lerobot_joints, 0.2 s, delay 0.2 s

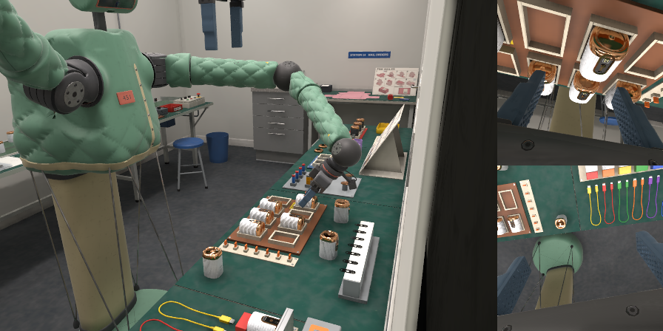R joints -19 131 31 105 129 -85 32, 675 -401 615, 0 0 -100, 0 -100 0, 110. L joints 87 22 -110 80 -60 90 -130, 748 43 114, -58 3 -81, -5 -100 0, 70. Torso joints 739. Camera 958 -1064 624, -33 89 -33, 94 34 -3
{"right_j1.pos": -18.9, "right_j2.pos": 131.5, "right_j3.pos": 30.7, "right_j4.pos": 105.3, "right_j5.pos": 128.7, "right_j6.pos": -84.7, "right_j7.pos": 31.7, "right_grip.pos": 100, "left_j1.pos": 87.4, "left_j2.pos": 22.2, "left_j3.pos": -110.4, "left_j4.pos": 80.2, "left_j5.pos": -60.5, "left_j6.pos": 90.5, "left_j7.pos": -130.3, "left_grip.pos": 64, "t1.pos": 739.0}

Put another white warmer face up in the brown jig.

{"right_j1.pos": -18.8, "right_j2.pos": 131.4, "right_j3.pos": 30.7, "right_j4.pos": 105.2, "right_j5.pos": 128.8, "right_j6.pos": -84.9, "right_j7.pos": 31.6, "right_grip.pos": 100, "left_j1.pos": 90.8, "left_j2.pos": 27.7, "left_j3.pos": -112.7, "left_j4.pos": 86.1, "left_j5.pos": -72.3, "left_j6.pos": 77.8, "left_j7.pos": -127.0, "left_grip.pos": 64, "t1.pos": 736.9}
